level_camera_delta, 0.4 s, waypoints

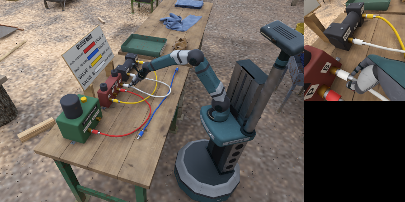R -162 996 1244, -70 65 -31, 18 58 80, 10, tips 15 29 124, 16 65 125, 6 45 70. Base. Camera 1872, 0 68 73, 100 0 0

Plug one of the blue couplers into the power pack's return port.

R519464491504495500508t500494500i498505500m500499504 B500500500
